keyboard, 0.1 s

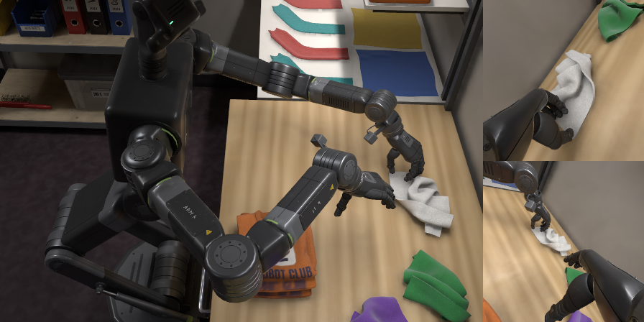R 278 1029 808, 0 100 1, 93 0 38, 96, tips 15 -12 123, 21 106 124, 4 106 125, -13 108 121, -28 104 102. L 452 1189 1049, 0 100 0, -85 0 53, 30, tips 15 -24 124, 21 -69 126, 4 -70 126, -13 -70 122, -28 -72 109. Base. Camera 2009, 0 74 68, 100 0 0

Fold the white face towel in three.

L> f2 x1
